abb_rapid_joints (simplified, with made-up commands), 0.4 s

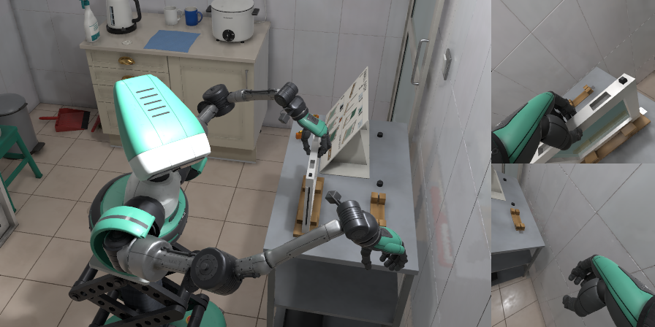R joints 116 23 -58 42 -99 87 163, 700 -182 1117, 0 0 -100, 80 60 0, 30, tips 15 25 125, 21 69 125, 4 69 126, -13 70 121, -27 72 109. L joints 110 84 -69 115 86 -80 27, 499 341 1029, 1 -1 -100, -100 9 -1, 19, tips 16 -31 124, 21 -65 126, 5 -65 124, -13 -63 122, -27 -64 109. Torso joints 161. Base. Camera 581 -1043 2049, -17 77 -61, 98 21 -1
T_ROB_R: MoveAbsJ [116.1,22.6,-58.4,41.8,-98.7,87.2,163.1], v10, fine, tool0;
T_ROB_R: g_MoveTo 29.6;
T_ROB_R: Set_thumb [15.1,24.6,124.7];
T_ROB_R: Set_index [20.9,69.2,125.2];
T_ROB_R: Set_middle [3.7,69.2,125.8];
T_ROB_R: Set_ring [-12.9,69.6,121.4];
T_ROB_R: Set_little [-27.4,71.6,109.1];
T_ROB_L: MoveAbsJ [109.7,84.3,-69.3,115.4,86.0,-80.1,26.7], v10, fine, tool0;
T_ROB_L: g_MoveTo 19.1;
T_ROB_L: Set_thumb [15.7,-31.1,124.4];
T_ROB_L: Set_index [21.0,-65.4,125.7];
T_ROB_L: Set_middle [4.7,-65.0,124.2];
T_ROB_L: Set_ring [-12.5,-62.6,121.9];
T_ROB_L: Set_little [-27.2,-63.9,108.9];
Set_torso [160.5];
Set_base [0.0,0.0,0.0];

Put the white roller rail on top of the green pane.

T_ROB_R: MoveAbsJ [116.2,22.5,-58.4,41.7,-98.7,87.2,163.1], v10, fine, tool0;
T_ROB_R: g_MoveTo 29.5;
T_ROB_R: Set_thumb [15.1,24.7,124.7];
T_ROB_R: Set_index [20.8,69.0,125.8];
T_ROB_R: Set_middle [3.7,68.8,125.6];
T_ROB_R: Set_ring [-13.0,69.3,121.1];
T_ROB_R: Set_little [-27.3,71.5,109.0];
T_ROB_L: MoveAbsJ [109.5,84.4,-69.3,115.6,85.3,-80.1,26.6], v10, fine, tool0;
T_ROB_L: g_MoveTo 17.2;
T_ROB_L: Set_thumb [15.7,-31.0,124.4];
T_ROB_L: Set_index [21.0,-65.5,125.7];
T_ROB_L: Set_little [-27.3,-63.9,108.9];
Set_base [0.0,-0.1,0.0];
